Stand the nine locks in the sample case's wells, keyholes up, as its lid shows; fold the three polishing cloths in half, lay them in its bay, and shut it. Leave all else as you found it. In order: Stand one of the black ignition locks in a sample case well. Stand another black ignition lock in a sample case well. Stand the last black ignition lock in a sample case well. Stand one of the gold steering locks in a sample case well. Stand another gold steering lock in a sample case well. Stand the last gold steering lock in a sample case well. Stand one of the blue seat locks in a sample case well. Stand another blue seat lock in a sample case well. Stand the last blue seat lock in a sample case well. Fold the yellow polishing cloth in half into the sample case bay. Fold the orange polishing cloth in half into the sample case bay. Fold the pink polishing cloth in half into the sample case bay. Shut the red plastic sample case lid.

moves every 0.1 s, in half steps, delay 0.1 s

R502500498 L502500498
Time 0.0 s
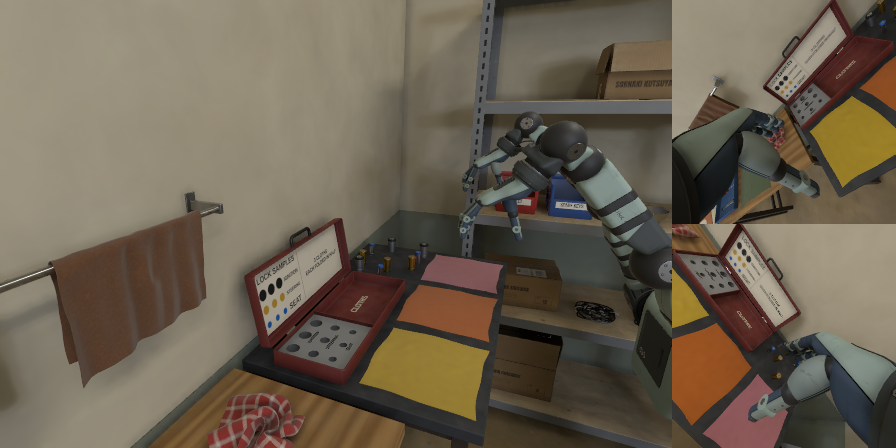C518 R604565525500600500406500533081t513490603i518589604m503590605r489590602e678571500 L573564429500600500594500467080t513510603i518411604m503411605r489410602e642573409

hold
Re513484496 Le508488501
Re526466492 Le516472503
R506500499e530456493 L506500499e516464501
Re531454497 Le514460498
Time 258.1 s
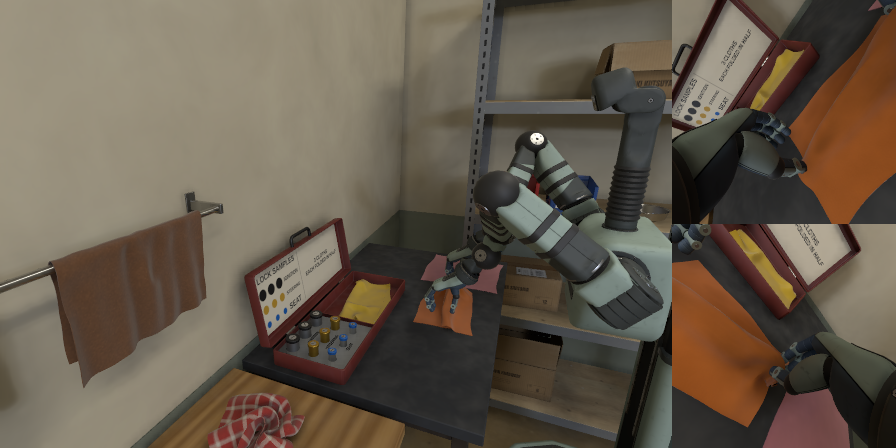C518 R593641537499600500410499543000t517538601i517551605m504536604r489538602e648538552 L573641494499600500591501457041t511487606i519433604m503433605r489434602e580548440

L510510500t501501499r500499500
L510512500i499500501
L508512499t501500499
L506512499
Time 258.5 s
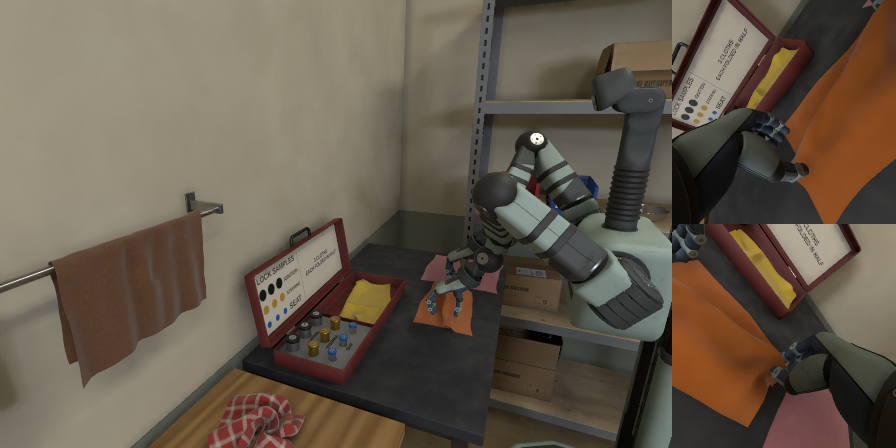C518 R593641537499600500410499543000t517538601i517551605m504536604r489538602e648538552 L574644494499600500590501457045t512489605i518431605m503432605r489432602e580549442

L506514499
L504516499
L502516498
L502514498
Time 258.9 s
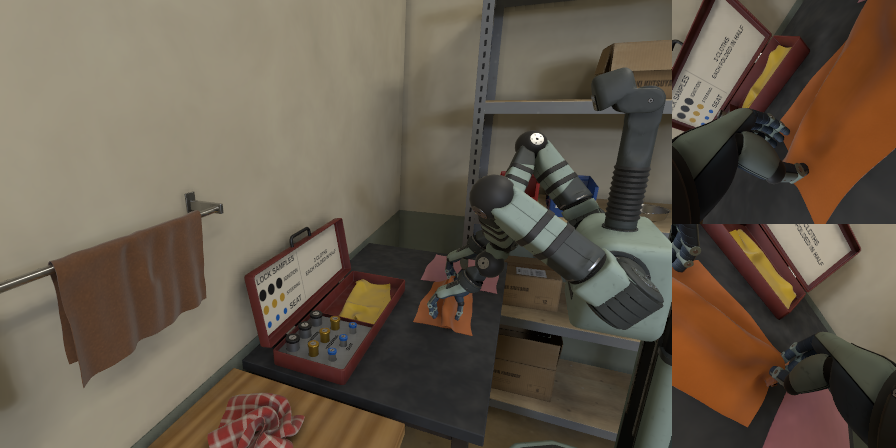C518 R593641537499600500410499543000t517538601i517551605m504536604r489538602e648538552 L575648494499600500590501457045t512489604i518432605m503432605r489432602e580551445

L502512498
L502510498
L500510498
L500508498
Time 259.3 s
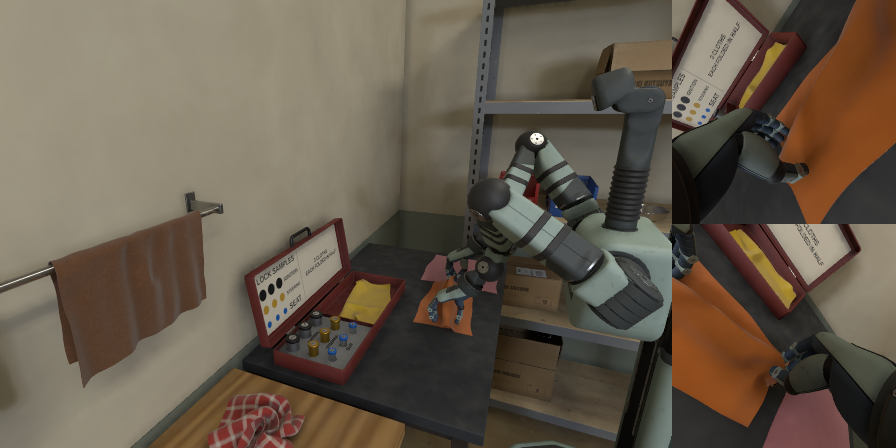C518 R593641537499600500410499543000t517538601i517551605m504536604r489538602e648538552 L575650494499600500591501457045t512489604i518432605m503432605r489432602e579553447

L500506498
hold
L502500498
L502500498
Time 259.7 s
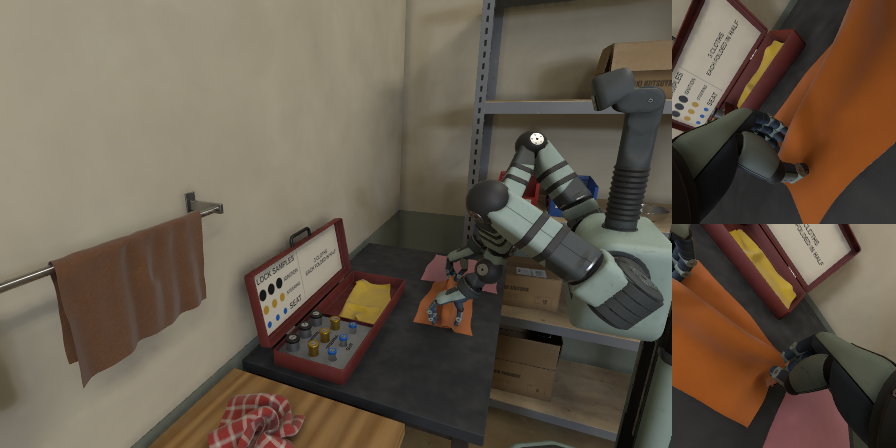C518 R593641537499600500410499543000t517538601i517551605m504536604r489538602e648538552 L575652494499600500591501458045t512489604i518432605m503432605r489432602e579554448

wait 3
Lt500504500i500497500m500497500r500496500
L502502498t501508500i500494500m500492500r500493500
Lt501513499i500491500m501488499r500490500
Lt501518499i500489500m501483499r500489500
Lt501521497i500488500m501481498r500489500
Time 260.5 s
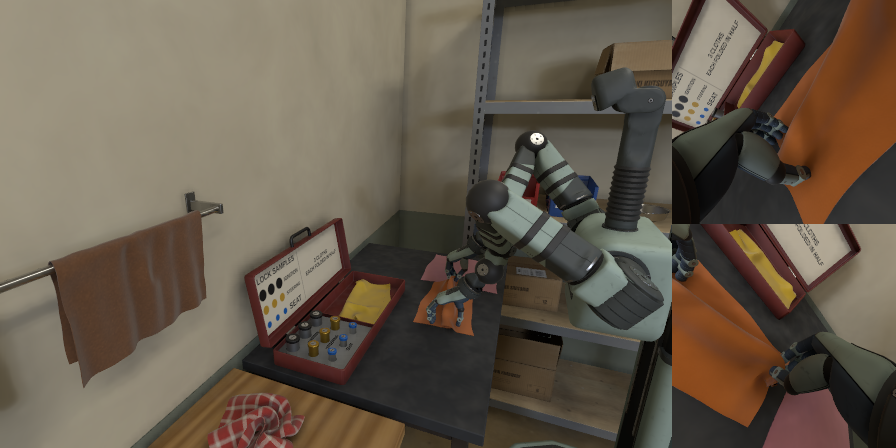C518 R593641537499600500410499543000t517538601i517551605m504536604r489538602e648538552 L575652494499600500591501458059t513496604i518425605m504424605r489424602e579554448

Lt501520495i500489499m500480498r500491500
Lt500516494i500490498m500484498r500491500
Lt500502500i500493498m499498501
Lt499495503m499506502
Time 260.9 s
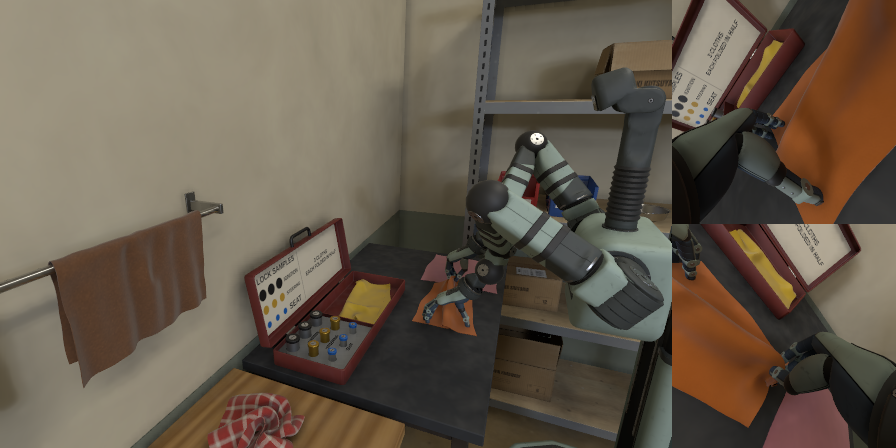C518 R593641537499600500410499543000t517538601i517551605m504536604r489538602e648538552 L575652494499600500591501457080t514518600i518411604m504402603r489412602e579554448

Lt499492504i500501500m499508502
Lm500505501
Lm500504501
Lm500504500
R502502498 Lm500504500
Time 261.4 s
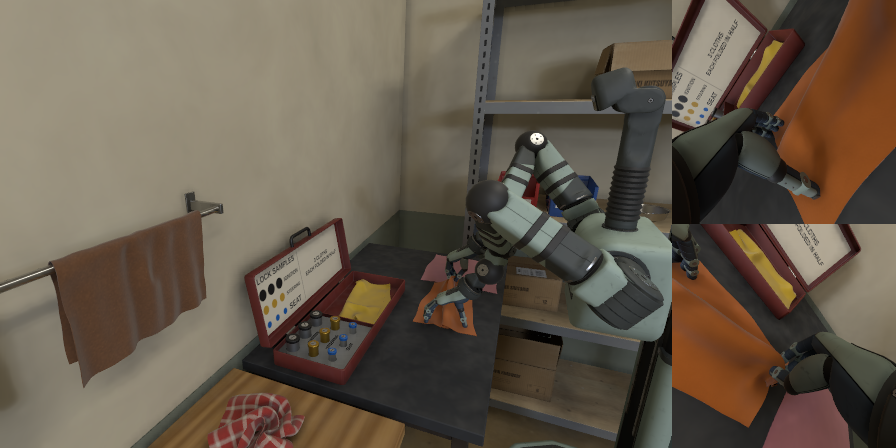C518 R593641537499600500410499543000t517538601i517551605m504536604r489538602e648538552 L575652494499600500591501457080t513511603i518411604m503408605r489410602e579554448

hold
R503504496 Lm500503501
R503504496
R503506496
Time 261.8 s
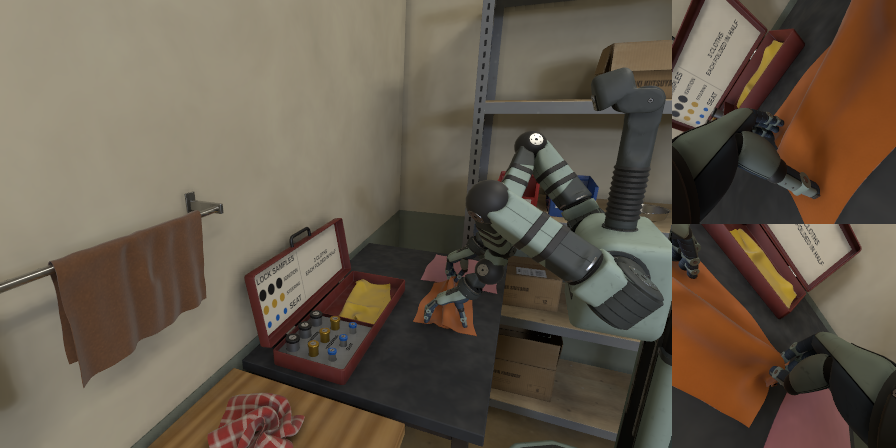C518 R593642537499600500410499543000t517538601i517551605m504536604r489538602e648539552 L575652494499600500591501457080t513511603i518411604m503411605r489410602e579554448

R502506498 Lm501501501
R502506498 L500502498
R503506496
R505506497
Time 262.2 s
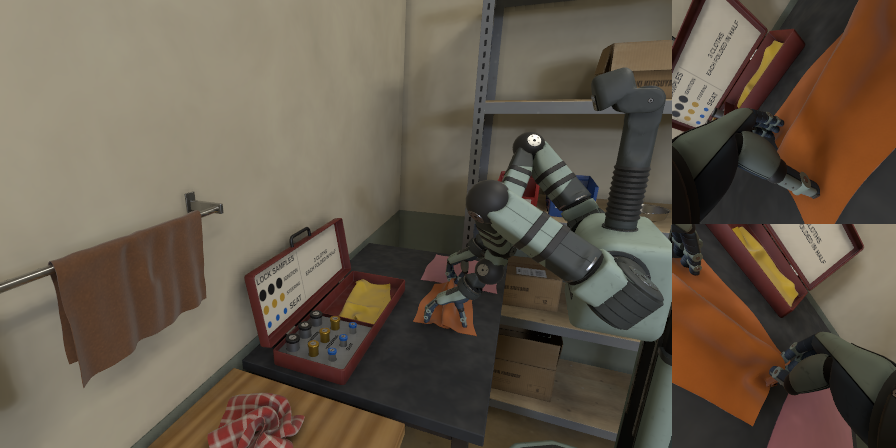C518 R593643537499600500410499543000t517538601i517551605m504536604r489538602e646539552 L575652494498600500591502458080t513511603i518411604m503411605r489410602e579554448

R502506498
R502506498 L502504498
R502506498
R502506498 Lm500499500
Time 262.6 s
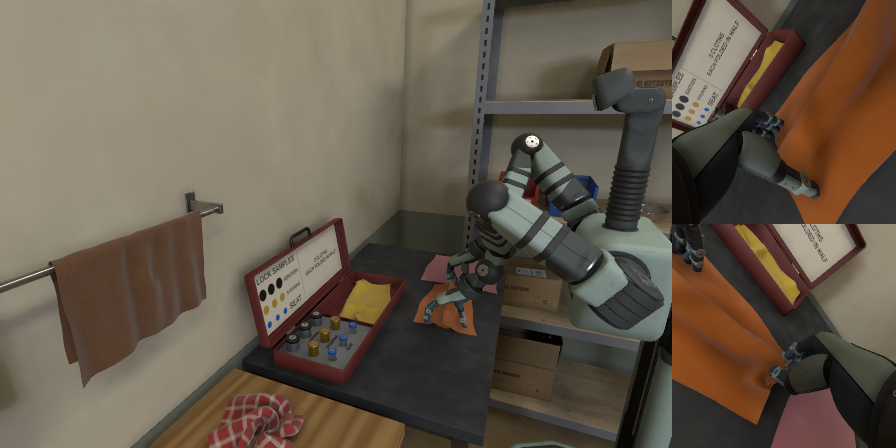C518 R594645537499600500410499543000t517538601i517551605m504536604r489538602e645540552 L575652494498600501591502458080t513511603i518411604m504411606r489410602e579554448

R502504498
R502502498
R503502496
hold
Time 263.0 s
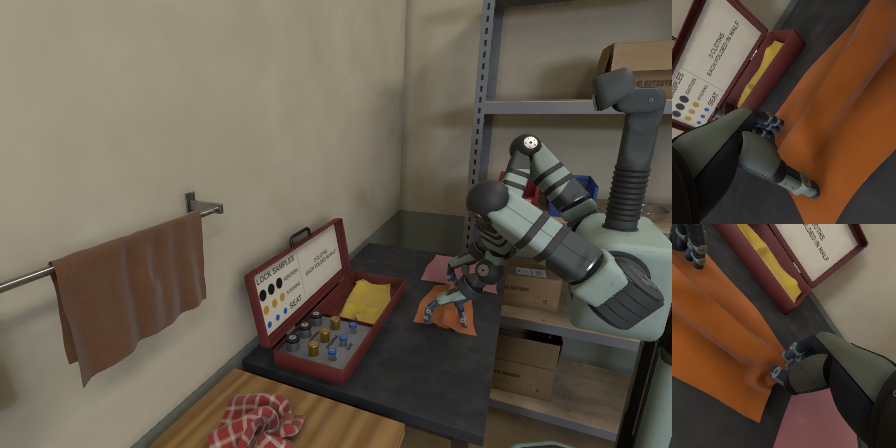C518 R594646537499600500410499543000t517538601i517551605m504536604r489538602e644541552 L575652494498600500591502458080t512511603i518411604m503411605r489410602e579554448

R500500498
hold
Lm500499500
Lt501499500
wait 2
L500504498
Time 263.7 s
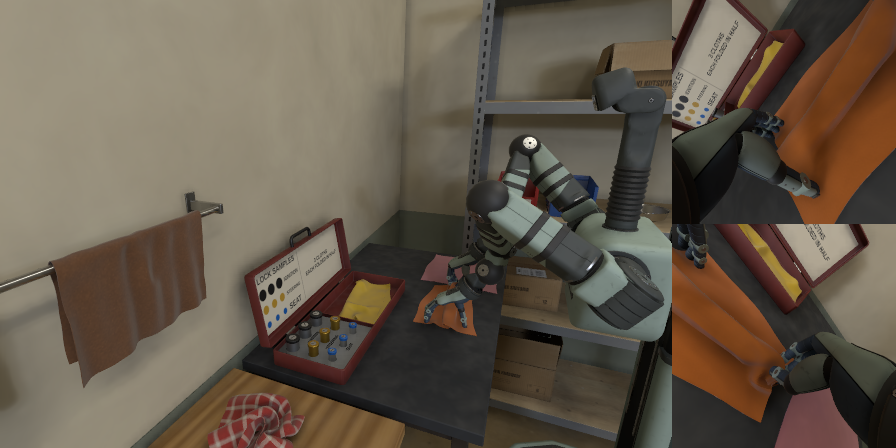C518 R594646537499600500410499543000t517538601i517551605m504536604r489538602e644541552 L575652494498600500590502457080t513511603i518411604m503411605r489410602e579554448

R500500498 Lm500499500
R499500496
Lt500498500
hold
Lt501497500
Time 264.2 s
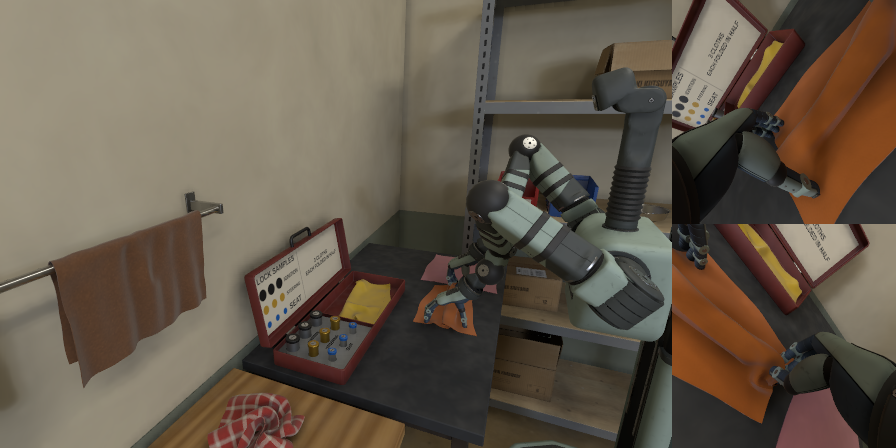C518 R594646536499600500410499543000t517538601i517551605m504536604r489538602e643541552 L575652494498600500590502457080t513510603i518411604m503411605r489410602e579554448

hold
Lt501497501
Lt500497501
Lm500498501
Lt500498500
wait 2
Lt500500501m500498500
Lt500503501
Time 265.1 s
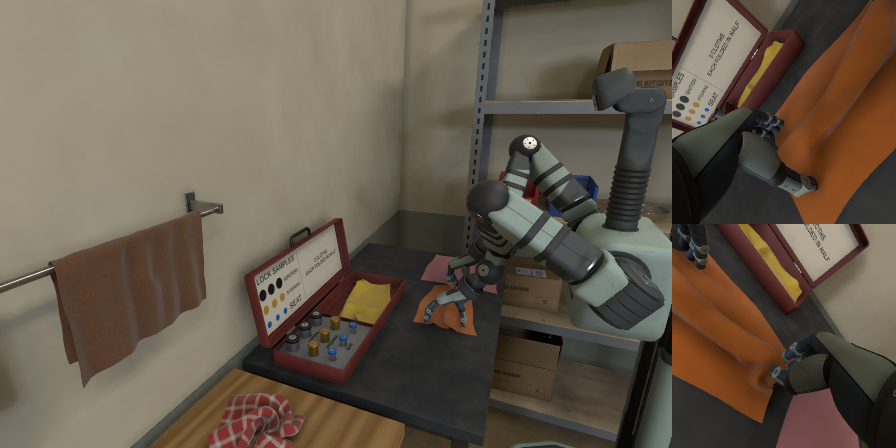C518 R594646536499600500410499543000t517538601i517551605m504536604r489538602e643541552 L575652494498600501590502457080t513506603i518411604m503411606r489410602e579554448

Lt499503500
Lt499505499m500498499
hold
R502498498 Lt499506498
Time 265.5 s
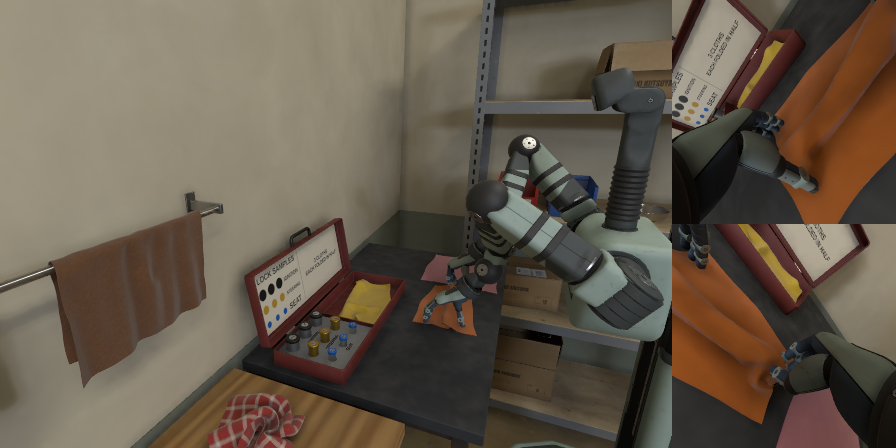C518 R594646536499600500410499543000t517538601i517551605m504536604r489538602e643541552 L575652494499600500591501458080t513507604i518411604m503410605r489410602e579554448

Lt499507497
hold
Lt499506498
Lt500499500
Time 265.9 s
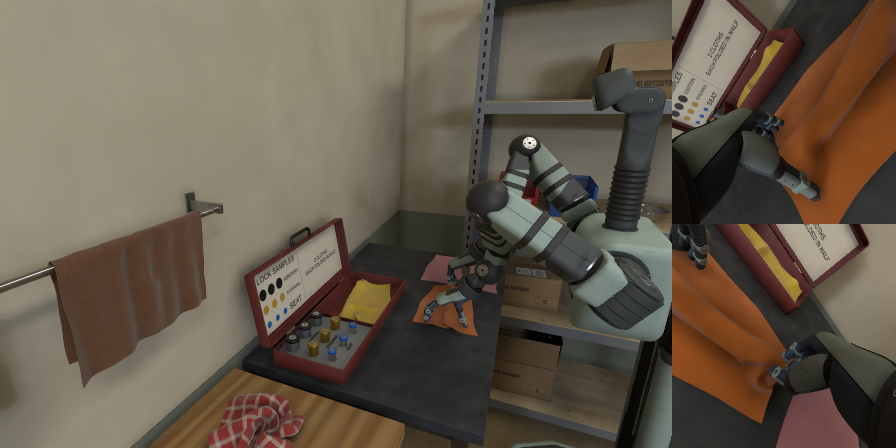C518 R594646536499600500410499543000t517538601i517551605m504536604r489538602e643541552 L575652494499600500591501458080t512513602i518411604m503409605r489410602e579554448

L500502498498500498500t501497501m500501500
L500500498497500493500
L500498498496500489500m500502501
L498498500494500487500t500499501
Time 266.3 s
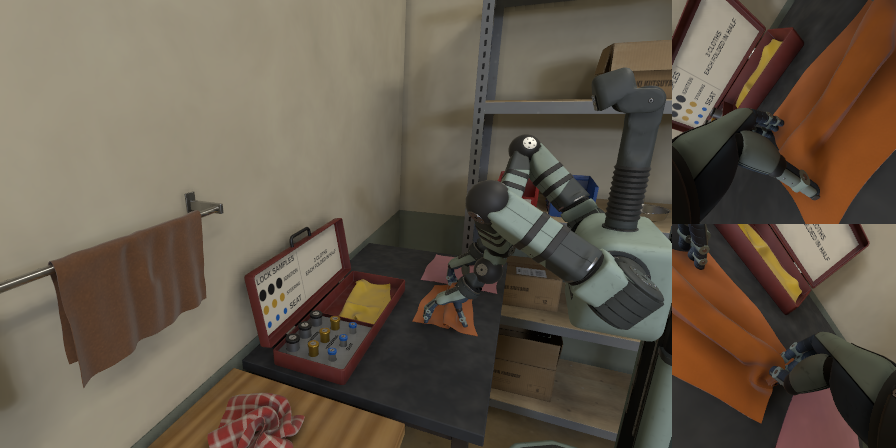C518 R594646536499600500410499543000t517538601i517551605m504536604r489538602e643541552 L575652494501600499590499457080t513511603i518411604m504408604r489410602e579554447

L498498500493500485500
L498498500493500485500m500503501
L496498501494500487500
L494500501496500489500
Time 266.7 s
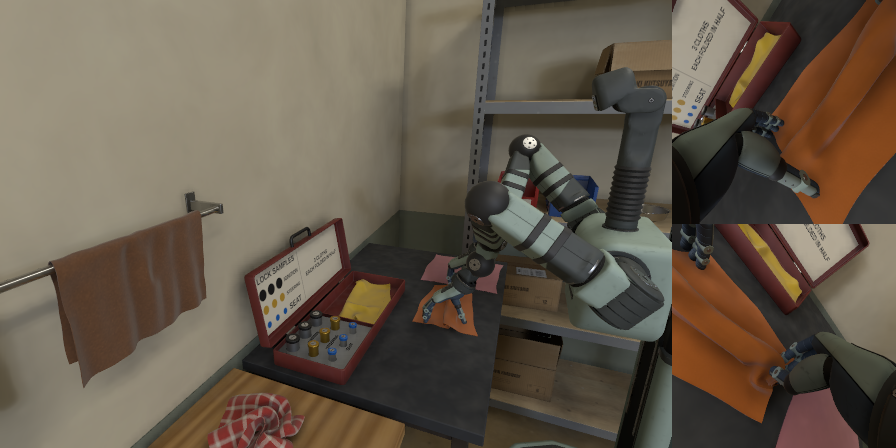C518 R594646536499600500410499543000t517538601i517551605m504536604r489538602e643541552 L575650495510599494590489458080t513510603i518411604m503409605r489410602e577554443

L494502501497500491500m500502501
L491504503
L491504503m500499501
L491504503m500496501
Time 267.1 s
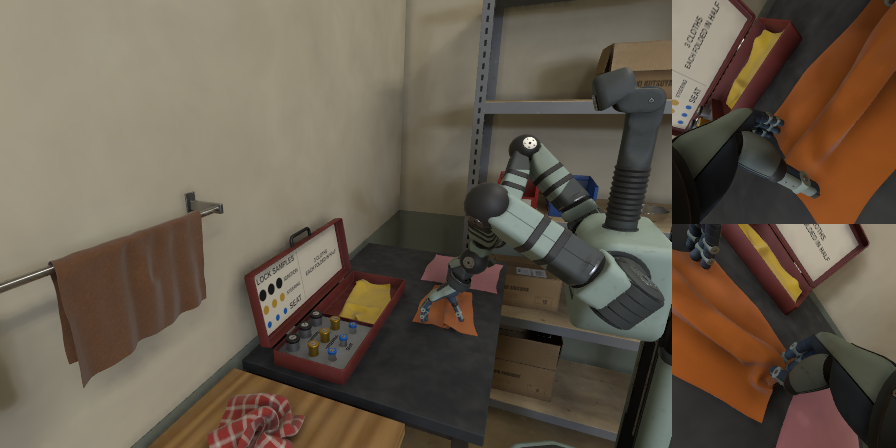C518 R594646536499600500410499543000t517538601i517551605m504536604r489538602e643541552 L573650495513599493589485458080t513511603i518411604m503415606r489410602e576554441

L489506502m500494500
L487506502m500491500
L487506504m500487499
L487506504m500484498e490514498
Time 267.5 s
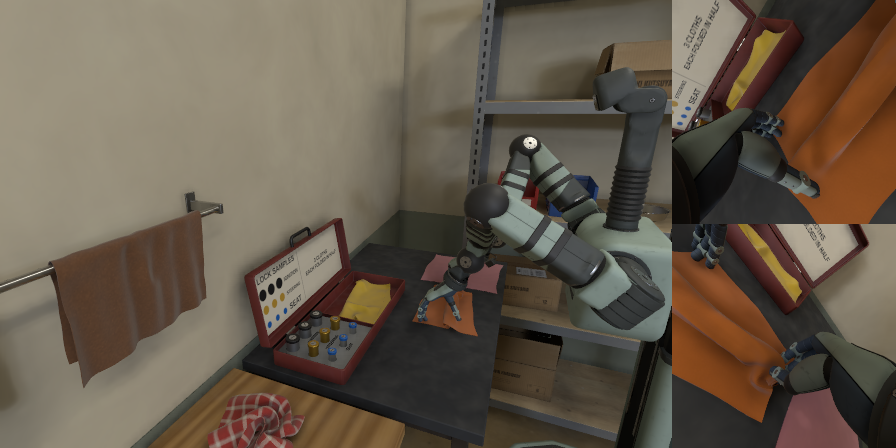C518 R594646536499600500410499543000t517538601i517551605m504536604r489538602e643541552 L571650496514599493589485458080t513511603i518411604m503421606r489410602e575554441

L489506502m500482498
L489506502m500480497
L489506502m500479496
Lm501478496
